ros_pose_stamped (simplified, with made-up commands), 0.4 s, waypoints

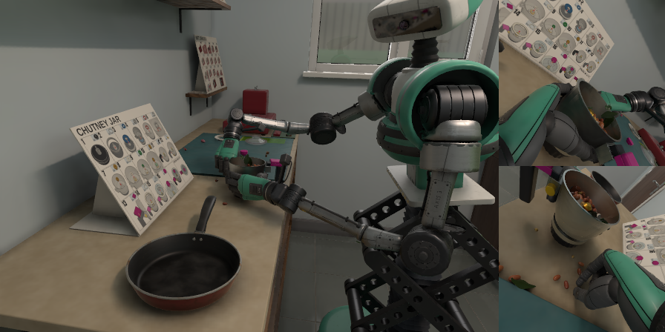R 582 -145 818, 0 0 -100, 3 100 0, 0, tips 15 38 124, 16 56 126, 6 44 74, -10 40 66, -21 39 59. L 505 -40 875, 23 -97 -8, -97 -23 0, 96, tips 12 8 124, 21 -112 120, 3 -107 125, -13 -103 122, -28 -101 104. Base. Camera 342 967 1244, 15 -94 -32, -99 -17 3
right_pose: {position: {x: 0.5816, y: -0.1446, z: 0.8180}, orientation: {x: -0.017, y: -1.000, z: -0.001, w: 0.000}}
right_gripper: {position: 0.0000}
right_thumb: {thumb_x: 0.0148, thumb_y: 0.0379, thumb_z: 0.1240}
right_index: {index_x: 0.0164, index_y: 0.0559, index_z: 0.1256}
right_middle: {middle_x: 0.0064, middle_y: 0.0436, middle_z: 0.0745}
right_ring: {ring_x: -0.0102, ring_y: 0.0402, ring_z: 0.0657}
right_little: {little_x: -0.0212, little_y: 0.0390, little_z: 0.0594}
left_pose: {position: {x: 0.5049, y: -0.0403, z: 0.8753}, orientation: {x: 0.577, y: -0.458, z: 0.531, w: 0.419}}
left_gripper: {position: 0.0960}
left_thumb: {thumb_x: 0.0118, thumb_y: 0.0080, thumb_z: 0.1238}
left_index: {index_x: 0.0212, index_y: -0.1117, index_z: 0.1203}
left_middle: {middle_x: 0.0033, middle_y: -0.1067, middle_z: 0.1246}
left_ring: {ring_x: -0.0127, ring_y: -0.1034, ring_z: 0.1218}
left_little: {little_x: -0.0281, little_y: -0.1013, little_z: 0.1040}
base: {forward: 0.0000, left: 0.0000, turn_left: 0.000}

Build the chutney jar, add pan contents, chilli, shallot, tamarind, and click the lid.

right_pose: {position: {x: 0.5812, y: -0.1446, z: 0.8183}, orientation: {x: -0.017, y: -1.000, z: -0.001, w: 0.000}}
right_thumb: {thumb_x: 0.0145, thumb_y: 0.0371, thumb_z: 0.1241}
right_index: {index_x: 0.0164, index_y: 0.0558, index_z: 0.1256}
right_middle: {middle_x: 0.0064, middle_y: 0.0436, middle_z: 0.0746}
right_ring: {ring_x: -0.0103, ring_y: 0.0401, ring_z: 0.0657}
right_little: {little_x: -0.0208, little_y: 0.0390, little_z: 0.0594}
left_pose: {position: {x: 0.5045, y: -0.0401, z: 0.8767}, orientation: {x: 0.577, y: -0.458, z: 0.531, w: 0.419}}
left_gripper: {position: 0.0869}
left_thumb: {thumb_x: 0.0153, thumb_y: -0.0260, thumb_z: 0.1268}
left_index: {index_x: 0.0209, index_y: -0.0941, index_z: 0.1254}
left_middle: {middle_x: 0.0045, middle_y: -0.0911, middle_z: 0.1251}
left_ring: {ring_x: -0.0119, ring_y: -0.0987, ring_z: 0.1228}
left_little: {little_x: -0.0282, little_y: -0.1011, little_z: 0.1045}
